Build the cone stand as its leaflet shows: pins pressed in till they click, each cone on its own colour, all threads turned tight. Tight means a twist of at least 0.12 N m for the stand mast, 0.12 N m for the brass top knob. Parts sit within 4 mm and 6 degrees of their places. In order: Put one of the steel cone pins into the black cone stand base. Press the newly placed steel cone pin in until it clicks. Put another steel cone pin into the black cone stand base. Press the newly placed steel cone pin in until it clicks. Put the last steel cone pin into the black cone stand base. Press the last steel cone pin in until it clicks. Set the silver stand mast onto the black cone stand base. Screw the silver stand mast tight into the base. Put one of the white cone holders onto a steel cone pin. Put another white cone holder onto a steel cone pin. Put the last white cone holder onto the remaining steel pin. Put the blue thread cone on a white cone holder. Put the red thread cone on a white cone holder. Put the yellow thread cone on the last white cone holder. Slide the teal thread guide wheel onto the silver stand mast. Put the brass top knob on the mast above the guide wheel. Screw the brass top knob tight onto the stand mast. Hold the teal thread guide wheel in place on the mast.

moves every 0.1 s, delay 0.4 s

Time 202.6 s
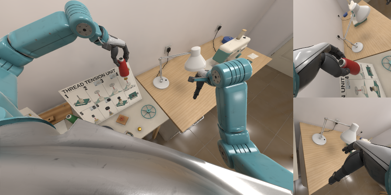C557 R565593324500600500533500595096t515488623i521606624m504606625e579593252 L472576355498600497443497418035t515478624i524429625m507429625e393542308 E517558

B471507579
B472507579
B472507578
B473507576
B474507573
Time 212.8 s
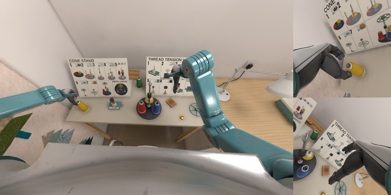C556 R539594337500600500508500600096t515488623i521606624m504606625e572594271 L384635338500600500552500414056t515489625i524418625m507418626e370550259 E503556

L501521499
L501525500t500495500i500505500
L500521500t500496500i500505500m500505500
L500513500t500496500i500505500m500505500e503504504
Lt500496500i500505500
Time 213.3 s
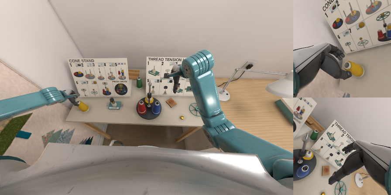C556 R539594337500600500508500600096t515488623i521606624m504606625e572594271 L385639338500600500552500415049t515486624i524421625m507422625e371553260 E503556

Lt500496500i500505500m500499500
Lt500496500i500505500
Lt500501500i500501500m499500500
Lt500496499i499502499m499504499
Lt500492499i499504499m500506499
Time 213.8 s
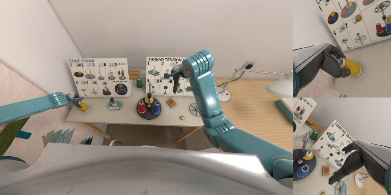C556 R539594337500600500508500600096t515488623i521606624m504606625e572594271 L384645338500600500552500415038t516480624i524428625m507427625e372556262 E503556

Lt501489498i499505499m500506499
Lt501492499m500504499
Lm500504499
L501498500t500492499
L501487500
L501474501500501500500
L504466506500503500500
L510464515500506500500
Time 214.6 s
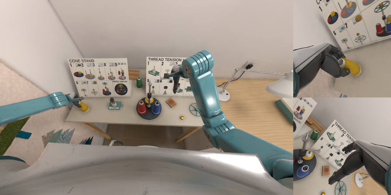C556 R539594337500600500508500600096t515488623i521606624m504606625e572594271 L385645338500600500552500415035t516479624i524429625m506429625e372555261 E503556

L520471528500511500500t501490498i500506499m500505499
L529479537500516500500t501488498m500506499
L535482539500519500500i499507499
L538482534500520500500t501487498i499507499m500507499
L541482526500520500500m500507498
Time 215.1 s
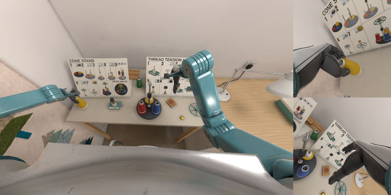C556 R539594337500600500508500600096t515488623i521606624m504606625e572594271 L388630342500600500546500411035t515479624i524429625m506429625e371550262 E503556

L544481518500519500500
L548480509500519500500e508498516
L550480503501519499500e507496515
L551480500501520499500
L552481498500520500500
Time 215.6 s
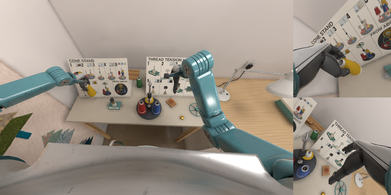C556 R539594337500600500508500600096t515488623i521606624m504606625e572594271 L406622358500600500516500401034t515479624i524430626m506429625e376554272 E503556

L552480498500519500500
L552480499500519500500
L551481499499519500500t502486497
L551481499499520499500
L551480499500520499500
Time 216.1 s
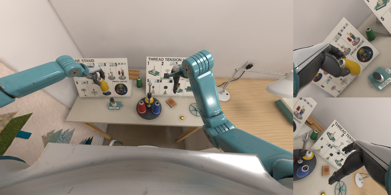C556 R539594337500600500508500600096t515488623i521606624m504606625e572594271 L436610359500600500477500403034t515479624i524430626m506430625e383553282 E503556

L552480499500519500500e524495525
L551481499500519500500e526493525
L550482499500519500500
L547487498500519500500
L544493498500519499500
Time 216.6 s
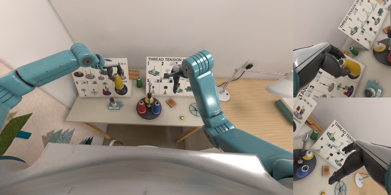C556 R539594337500600500508500600096t515488623i521606624m504606625e572594271 L463600358500600500443500418034t516479624i524430626m506430625e394553294 E503556

L540500497500519499500
L537505496500519500500
L532512495500520500500
L529517495500520500500
L527521494500519500500
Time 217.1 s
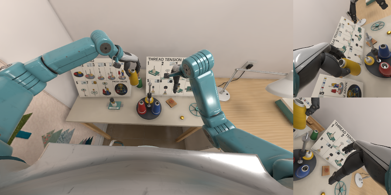C556 R539594337500600500508500600096t515488623i521606624m504606625e572594271 L488593356500600500418500443034t516479624i524430626m506430625e410551304 E503556

L525523495501518499500
L517528496501513499500
L509532498500507500500
L503531499
L500526500
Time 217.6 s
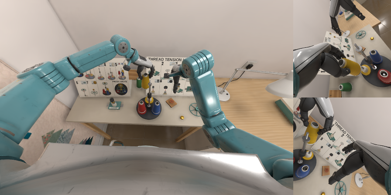C556 R539594337500600500508500600096t515488623i521606624m504606625e572594271 L505601353500600500403500476034t516479624i524430626m506430625e425556307 E503556

L500515500e502504499
L500505500
hold
hold
L500509500
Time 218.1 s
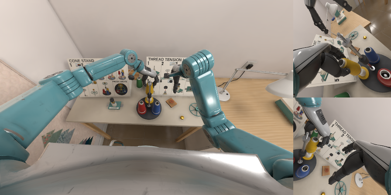C556 R539594337500600500508500600096t515488623i521606624m504606625e572594271 L508615352500600500401500485034t516479624i524430626m506430625e430562306 E503556

L500519500
L500528500
L501533501
L501534500
L500530500
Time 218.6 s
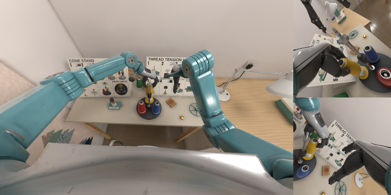C556 R539593337500600500508500600096t515488623i521606624m504606625e572594271 L509619352500600500401500485034t516479624i524430626m506430625e430564305 E503556

L500523500
L500515500
L500507500
hold
hold
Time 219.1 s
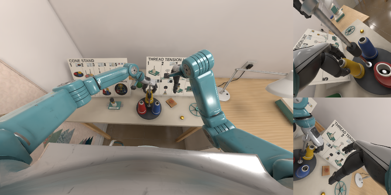C556 R539594337500600500508500600096t515488623i521606624m504606625e572594271 L509636352500600500401500485034t516479624i524430626m506430625e436571302 E503556

hold
hold
Ri501500500
Ri502500500m501500500
Rm502500500
hold
Ri501500500
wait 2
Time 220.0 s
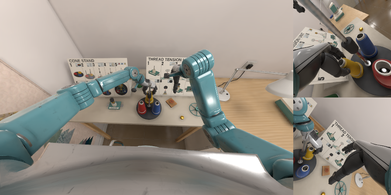C556 R539594337500600500508500600096t515488623i523605624m505606625e572594271 L509638352500600500401500485034t516479624i524430626m506430625e437572302 E503556

hold
Rt500505501i500492501m500494500 Lt500493499i499504499m500503499
R501500500t500510501i500486501m500489500 L500501500t500501500i500501500m500501500
R507501500500499500500t500511501i500486501m500488500e512498499 L500499500i500499500m500499500
R515505499500497500500t500513500i500489500m500488500e524497496 L499496500t500501500i500498500m500498500
R526516498500496500500t500512500i500489500m500488500e531502484 L499486500500498500500t500501500i500497500m500497500
R534529498500496500500t500512500i500489500m500488500 L498475500500496500500t500502500i500497500m500497500
R537535497500496501500t500511500i500496500m500488500 L486471501500493500500t500507500i500492500m500492500
R537536497500496501500t500510500i500497500m500497500 L471473502500490500500t499506500e462486500
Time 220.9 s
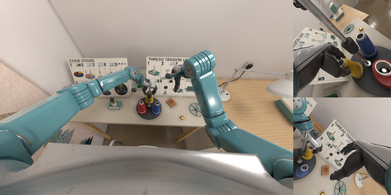C556 R542594336500600500506500600077t515500624i524590626m506594625e577593270 L509638352500600500401500485038t516481625i524428626m506428625e437571302 E503556

R537536497500495500500t500501500i500498500m501499500 L458479504500489500500t499504500
R537536497500495499500t500499500i500499500m501499500 L450487504500489500500
R538536497500496500500t501511498i500493499m500491498 L447492502499489500500
R538536497500496500500t500502500i500498500m500498500 L446492500499489500500i499500500
R538536498501496500500t500507499i500495499m500497499 L446491497500488500500
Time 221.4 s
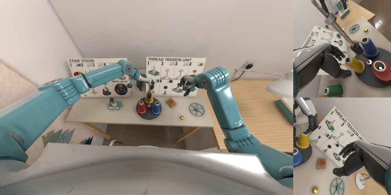C556 R559610335500600500499500600052t515515624i524581626m506581625e589596256 L500625353500600501404500473051t516486625i524420626m506420625e425567303 E503556

R537536498501496500500t499496501i500502500m500502501 L447491493500488500500
R537536497500496500500 L449492487499489500500e460486474
R538536497500496500500 L450492483499489500500
R537536497500496500500t500498500 L451492478500489500500
R534536497500496500500 L453492475500490500500
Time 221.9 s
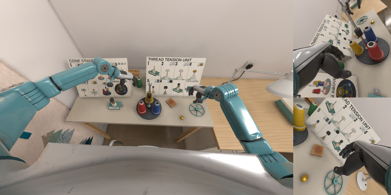C556 R582631333500600500489500599043t515519624i524576625m507577625e602594240 L469620353500600501413500451052t515487624i524419626m506420625e398562292 E503556

R522534498 L454492473499490500500
R510529500 L457493474499490500500
R502518500 L468500480500493500500
L480507488500496500500
R500502500 L491507495499498500500
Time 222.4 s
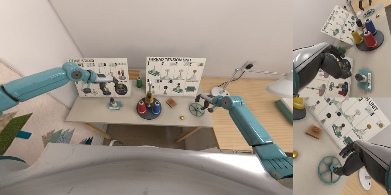C556 R599651331499600500483500598048t515515624i524578625m506578625e607591237 L443615342500600500424500435052t515487625i523420626m506419625e377553274 E503556

L497503499
hold
hold
R500506500t500503500i500498500m500497500
R501514500t500505500i500495500m500495500
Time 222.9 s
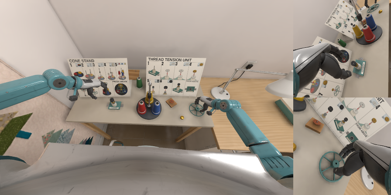C556 R600655331500600500483500599048t515515624i524578625m506578625e605592238 L433617337500600500430500429052t515487625i523420626m506419625e372549266 E503556

R501517500t500505500m500495500
R500514500t500505500i500496500m500495500
R499508500t500504500i500496500m500495500
Rt500504500i500496500m500495500
Rt500504500i500496500m500495500
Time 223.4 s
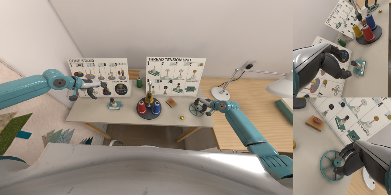C556 R600660331500600499483500599040t515519624i524574625m506574625e604593239 L433617336500600500430500429052t515487625i523420626m506419625e372549266 E503556

Rt500504500i500496500m500495500
Rt500504500i500496500m500495500
Rt500504500i500496500m500495500
Rt499500500i500496500m500499500
Ri500496500
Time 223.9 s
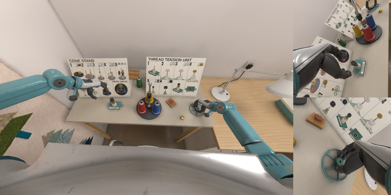C556 R600662331500600500483500598029t515525624i524569625m506567625e603593239 L433617337500600500430500429052t515487625i523420626m506419625e372549266 E503556

Rt500500499i500496500m500501499
Ri500498500
Rt501506499m500497499
Rt501510498i500498499m500495499
Rt501507499i500499499m500497499
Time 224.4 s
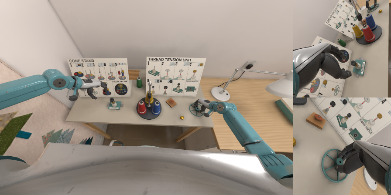C556 R600662331500600500483500599025t515524625i524564625m506565625e603593239 L433617337500600500430500429052t515487625i523420626m506419625e372549266 E503556

hold
Rt500507499i499498499m500497499
Ri499497499m500496499
Rt500508498
R500498500500499500500
R500488500500498500500
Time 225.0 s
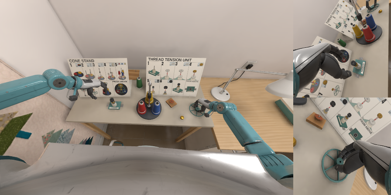C556 R600662331500600500483500599023t515526624i524564625m506565625e603593239 L433617337500600500430500429052t515487625i523420626m506419625e372549266 E503556

R500475500500497500500m500495498
R499465500500496500500
R496459499500494500500t500508498i500496499
R485458496500490500500
R474460494500487500500t500510498m499495498
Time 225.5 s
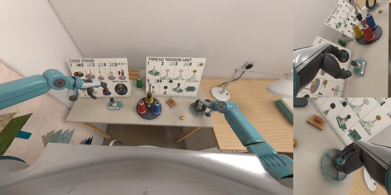C556 R600657331500600500480500598023t515527624i524564625m507565625e605592238 L433617336500600500430500429052t515487625i523420626m506419625e372549266 E503556

R466463492500485500500i499496499m499494498
R461465491500484501500
R459466491499483501500
R458466491499483500500
R458466492500483500500
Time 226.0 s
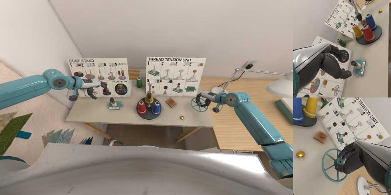C556 R590635329501600500462500592022t515527624i524563625m506564625e613586237 L433617337500600500430500429052t515487625i523420626m506419625e372549266 E503556

R458466493500484501500
R457466496500486501500
R457466498499487501500e485503530
R457466500499489501500 L500500500
R457467502500490500500
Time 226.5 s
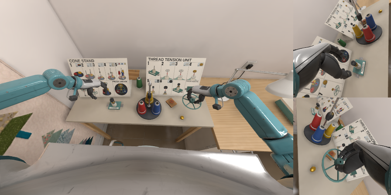C556 R568617325501600500436500577022t515527624i524563625m506564625e613584244 L433617337500600500430500429052t515487625i523420626m506419625e372549266 E503556

R457467505500492500500
R457467507500494500500
R457468509500495500500
R457469511500496501500
R457469512500497501500
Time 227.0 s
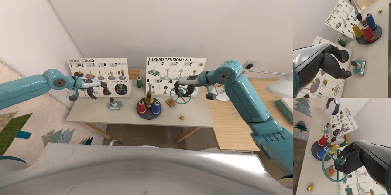C556 R545599326500600500422500563022t515527624i524563625m506564625e604583263 L433617336500600500430500429052t515487625i523420626m506419625e372549266 E503556

R458469513
R458470513500499500500
R460474512500498500500
R469490509e478487515
R480507507e493495505
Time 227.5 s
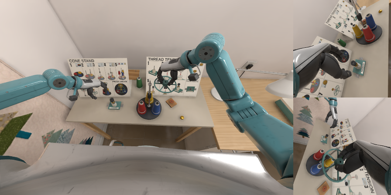C556 R524584331500600500418500557022t515527624i524563625m506564625e590578280 L433617336500600500430500429052t515487625i523420626m506419625e372549266 E503556

R491519503501500501500e502503498
R497521501
R500515500
hold
R500501500
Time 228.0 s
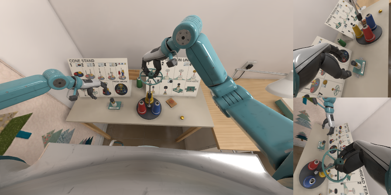C556 R508579337501600500417501556022t515527624i524563625m506564625e577570291 L433617336500600500430500429052t515487625i523420626m506419625e372549266 E503556

hold
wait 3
R500502500
R500504500
R500505500
R500505500t499510498
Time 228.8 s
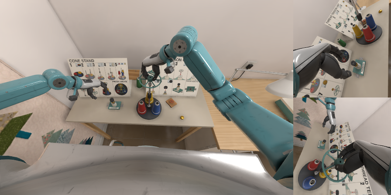C556 R508584337500600500417500556022t515527624i524563625m506564625e578573290 L433617336500600500430500429052t515487625i523420626m506419625e372549266 E503556

R500506500
hold
R500502500
hold
hold
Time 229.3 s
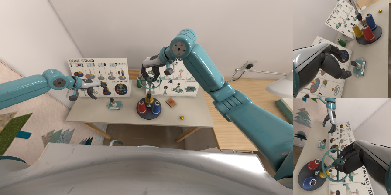C556 R507586337500600500417500556022t515527624i524563625m506564625e578574289 L433617336500600500430500429052t515487625i523420626m506419625e372549266 E503556

R499505500500499500500
R499510499
R500511499500499500500
R500509500
hold
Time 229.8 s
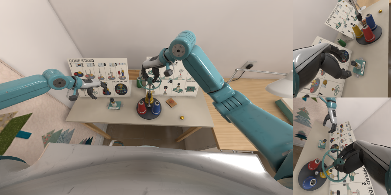C556 R507587337500600500417500555022t514527624i524563625m506564625e578574288 L433617336500600500430500429052t515487625i523420626m506419625e372549266 E503556

R500502500
R500500500
hold
Rt500507498i499497499m500495498
Rt500502500i500499500m500498500
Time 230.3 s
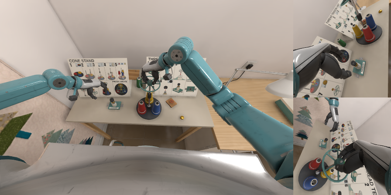C556 R507591337500600500416500555022t514527624i524563625m506564625e579576287 L433617336500600500430500429052t515487625i523420626m506419625e372549266 E503556

R500499500t500499500i500501500m500501500
R500497500t500499500i500502500m500502500
R500495500t500499500i500502500m500502500
R500485500500501500500t500498500i500503500m500503500
R504475499500503500500t500495500i500506500m500506500
R520475493500505500500t500492500i500510500m500509500
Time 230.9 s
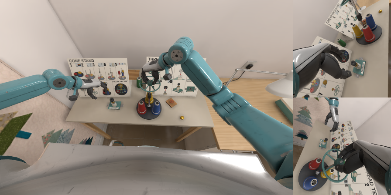C556 R507591337500600500416500555024t514526625i524563625m506565625e579576287 L433617336500600500430500429052t515487625i523420626m506419625e372549266 E503556

R538481486500507500500
R549488482499508500500t501496500
R552494482499508500500i500502500
R551507483499508499500m500501500
R547519484499509499500i500501500
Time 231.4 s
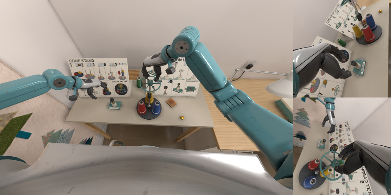C556 R513581335500600501420499559038t514520625i524572625m506573625e585573287 L433617336500600500430500429052t515487625i523420626m506419625e372549266 E503556

R539533486500509500500
R531543489500508500500
R525549491499507499500
R522551492499507499500
R521551492500507500500e511513459
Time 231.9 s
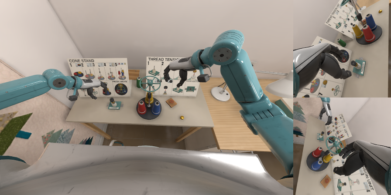C556 R536583326500600500429500570044t515517624i524576625m506576625e601576274 L433617336500600500430500429052t515487625i523420626m506419625e372549266 E503556

R521551493500507500500
R522551493500507500500
R521551493501507500500
R521551492501507500500
R521551492500507499500
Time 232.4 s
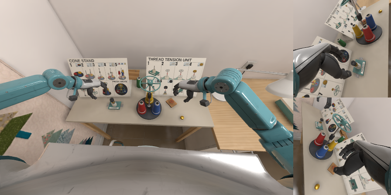C556 R551611320500600500440500580044t515517625i524576625m506576625e612584248 L433617336500600500430500429052t515487625i523420626m506419625e372549266 E503556

R521551493500507499500
R519550494500507500500
R513544495500505500500
R506535497
R502520499
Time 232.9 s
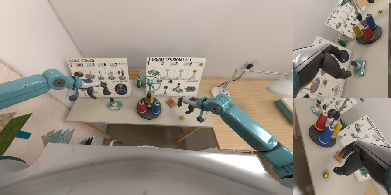C556 R561635316500600500450500587044t515517625i524576625m506576625e613586235 L433616336500600500430500429052t515487625i523420626m506419625e372549266 E503556

R500507501
hold
hold
hold
R500507500t500506500i500496500m500495500
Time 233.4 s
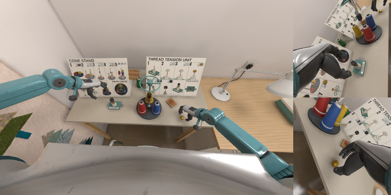C556 R567656314500600500456500590044t515517625i524576625m506576625e609590230 L433616336500600500430500429052t515487625i523420626m506419625e372549266 E503556

R500515500
R500517500i500496500m500495500
R499514500t500505500i500496500m500495500
R499508499t500504500m500495500
R500503500t500504500i500496500m500495500
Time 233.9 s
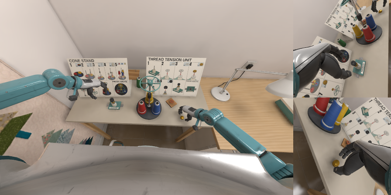C556 R567659314500600500456500590038t515521625i524573625m506573625e608591231 L433616336500600500430500429052t515487625i523420626m506419625e372549266 E503556

Rt500505500i500496501m500495500
Rt500505500m500495500
Rt500505500i500496500m500495500
Rt500501500i500494500m501500500
Ri500494500m500501500
